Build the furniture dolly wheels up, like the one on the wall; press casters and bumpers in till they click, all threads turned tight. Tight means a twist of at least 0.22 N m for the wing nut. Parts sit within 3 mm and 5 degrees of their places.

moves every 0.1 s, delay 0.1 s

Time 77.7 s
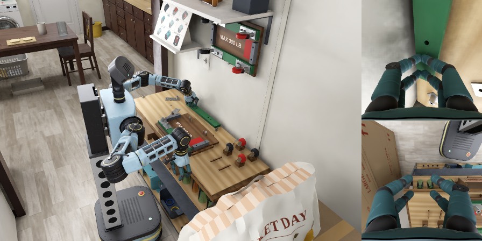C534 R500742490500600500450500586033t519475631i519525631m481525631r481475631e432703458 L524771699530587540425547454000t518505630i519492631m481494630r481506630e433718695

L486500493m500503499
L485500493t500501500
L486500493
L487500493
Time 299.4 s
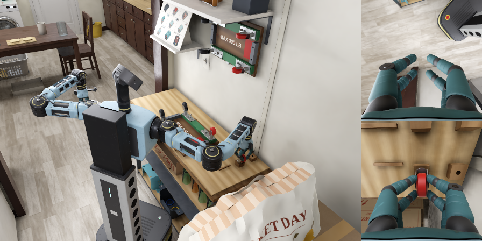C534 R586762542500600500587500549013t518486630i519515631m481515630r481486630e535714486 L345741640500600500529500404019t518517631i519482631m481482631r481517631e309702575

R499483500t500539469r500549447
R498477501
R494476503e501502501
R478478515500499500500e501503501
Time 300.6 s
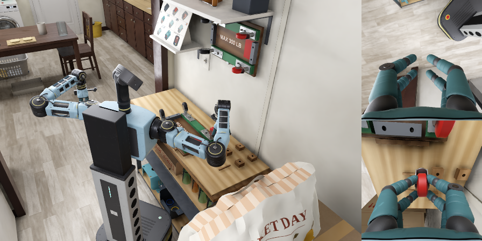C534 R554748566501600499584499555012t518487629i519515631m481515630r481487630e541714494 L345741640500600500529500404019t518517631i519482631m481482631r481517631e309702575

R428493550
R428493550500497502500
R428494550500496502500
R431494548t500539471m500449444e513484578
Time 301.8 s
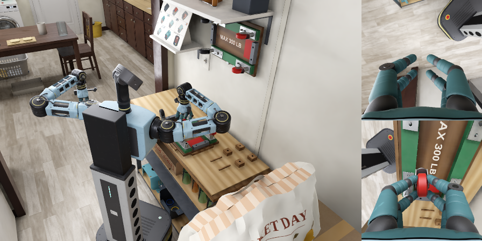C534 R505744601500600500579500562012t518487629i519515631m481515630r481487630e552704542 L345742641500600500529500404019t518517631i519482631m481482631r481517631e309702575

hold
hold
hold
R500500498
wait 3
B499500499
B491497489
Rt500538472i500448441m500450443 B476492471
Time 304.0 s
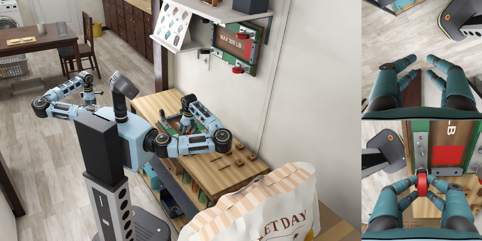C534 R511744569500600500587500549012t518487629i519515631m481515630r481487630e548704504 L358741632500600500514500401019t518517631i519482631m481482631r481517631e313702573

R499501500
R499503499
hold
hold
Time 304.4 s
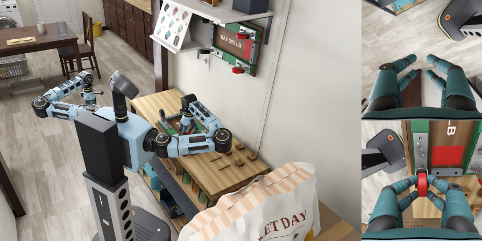C534 R511744570500600500587500549012t518487629i519515631m481515630r481487630e548704505 L358742633500600500514500401019t518517631i519482631m481482631r481517631e313702573

hold
hold
R499500498500499500500
R499502497501498499500
R498504496502498497500
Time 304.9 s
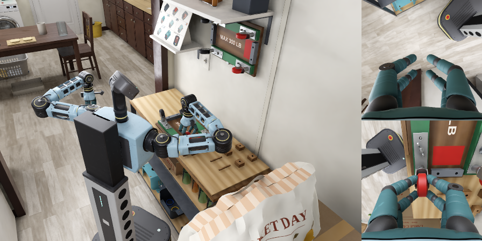C534 R511745570500600500587500549012t518487629i519515631m481515630r481487630e548704505 L358742633500600500514500401019t518517631i519482631m481482631r481517631e313702573

R499505497502498497500
R499506498t500538473i500448440m500450442
R500506498
R500507498
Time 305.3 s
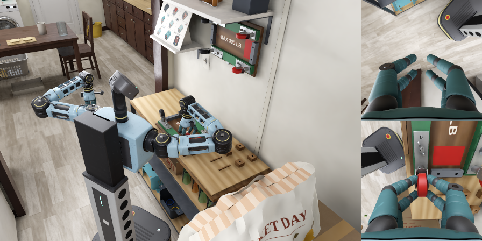C534 R510746569503600502586497551012t518487629i519515631m481515630r481487630e548705504 L358742633500600500514500401019t518517631i519482631m481482631r481517631e313702573

R500507499
R500507499
R500507499
R499507499
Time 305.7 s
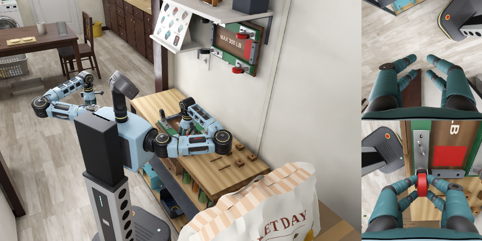C534 R510749569503600502586497551012t518487629i519515631m481515630r481486630e548706504 L358742633500600500514500401019t518517631i519482631m481482631r481517631e313702573

R499507499
R500506499
R500505498
hold
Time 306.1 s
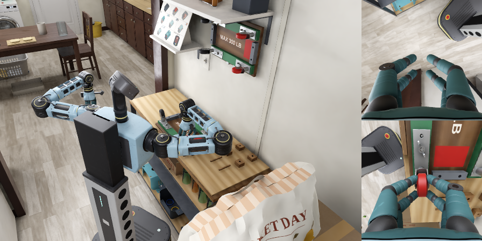C534 R510751569503600502586497551012t518487629i519515631m481515630r481486630e548707503 L358742633500600500514500401019t518517631i519482631m481482631r481517631e313702573

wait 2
R500504499
R500507499
R500510499
R500512499
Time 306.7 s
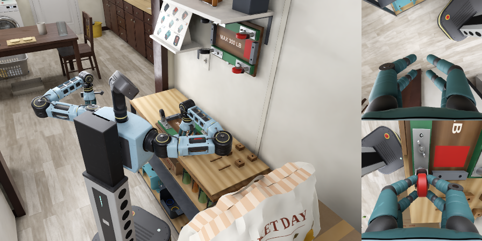C534 R510752569503600502586496551012t518487629i519515631m481515630r481486630e548707503 L358742633500600500514500401019t518517631i519482631m481482631r481517631e313702573

Rt500539469i500448443m500450446r500549447
R500510498
R500505498
R500500499
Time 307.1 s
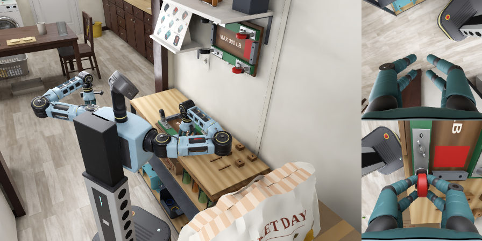C534 R510752569503600503586496551012t518487629i519515631m481515630r481487629e548707503 L358742632500600500514500401019t518517631i519482631m481482631r481517631e313702573

R500498499
R500497498
R500497498
hold
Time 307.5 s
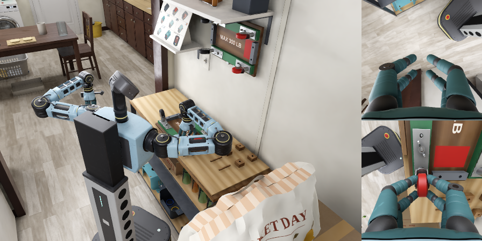C534 R510752569503600502586497551012t518487629i519515631m481515630r481487629e548707504 L358742633500600500514500401019t518517631i519482631m481482631r481517631e313702573

R500497498
R500497498501500500500
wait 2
R500498498
R499500499500500500500t500532479i500453461m500455463r500543464
Rt500512494i500480491m500481491r500518491
Rt500499500i500501500m500501500r500499500
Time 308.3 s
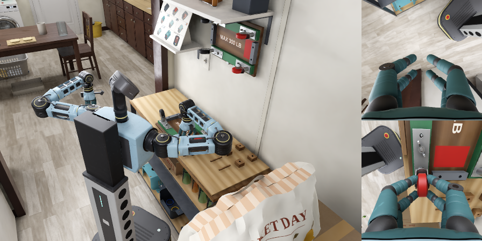C534 R510752569504600501586496551012t518487629i519516631m481515630r481487629e548707504 L358742633500600500514500401019t518517631i519482631m481482631r481517631e313702573

Rt500497500i500503500m500503500r500497500
Rt500495500i500504500m500504500r500495500
Rt500493501i500506500m500505500r500493501
Rt500493501m500506500r500493501
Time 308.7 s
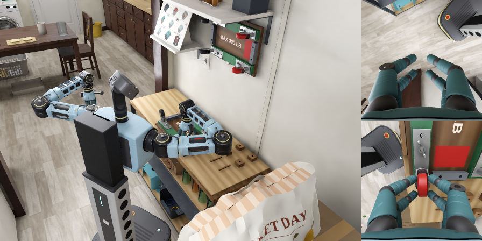C534 R510752569503600501586496551021t518483629i519520631m481520630r481483630e548707504 L358742633500600500514500401019t518517631i519482631m481482631r481517631e313702573

Rm500503500
R500498499t500498501i500501500m500501501
R500492499t500499501
R500484498t500493501i500506500m500507501r500493501
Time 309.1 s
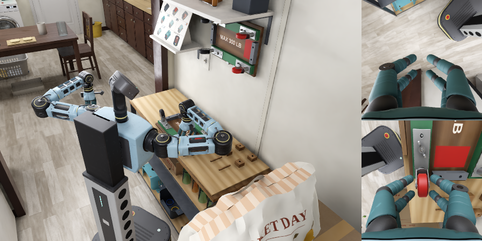C534 R510752569503600501586496551031t518477631i519524631m481523631r481477631e548707504 L358742633500600500514500401019t518517631i519482631m481482631r481517631e313702573

R500474498t500487500i500512500m500513500r500487501
R501469497
R505470490r500492500
R511477481499499501500
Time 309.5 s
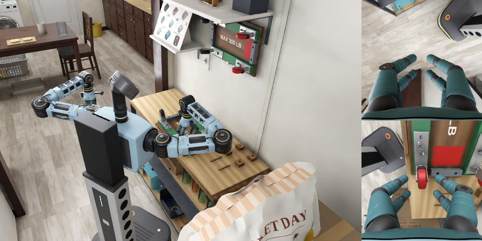C534 R510744569503600502586496551052t518465631i519534631m481534631r481466632e548705504 L358742633500600500514500401019t518517631i519482631m481482631r481517631e313702573

R521482465
R531486451499500502500 L500499498
R535488443
R535491443499500502500
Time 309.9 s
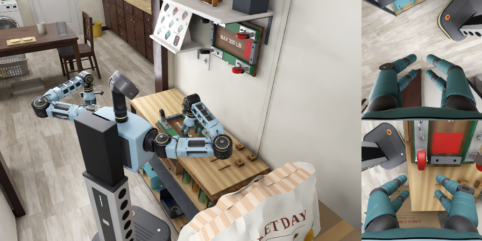C534 R517738558502600501585498552055t518464631i519536631m481536631r481464631e547705494 L358742633500600500514500401019t518517631i519482631m481482631r481517631e313702573

R529494452
R522496464498500501500
R513498478
hold
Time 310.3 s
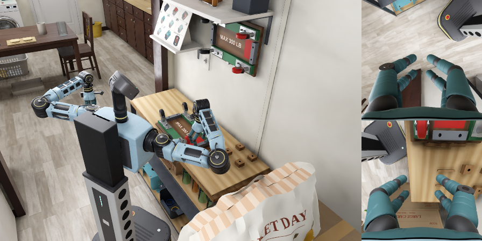C534 R526736543500600501585499552055t518464631i519536631m481536631r481464631e541708474 L358741632500600500514500401019t518517631i519482631m481482631r481517631e313702573

hold
hold
hold
hold
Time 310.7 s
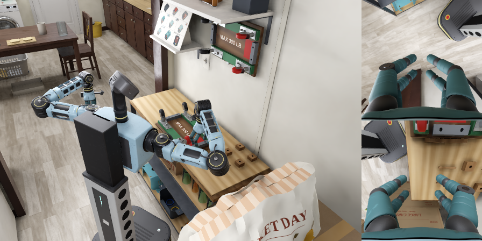C534 R527736542500600500585500552055t518464631i519536631m481536631r481464631e539709472 L358741632500600500514500401019t518517631i519482631m481482631r481517631e313702573

hold
hold
hold
hold
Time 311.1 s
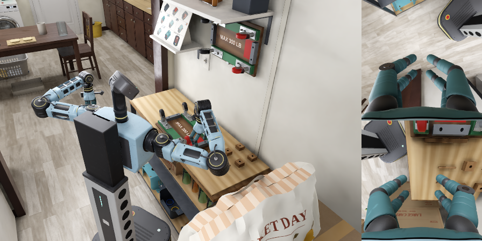C534 R527736542500600500585500552055t518464631i519536631m481536631r481464631e539709472 L358741632500600500514500401019t518517631i519482631m481482631r481517631e313702573

hold
hold
hold
hold
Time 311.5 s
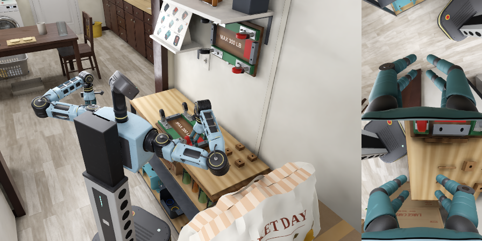C534 R527736542500600500585500552055t518464631i519536631m481536631r481464631e539709472 L358741632500600500514500401019t518517631i519482631m481482631r481517631e313702573

done
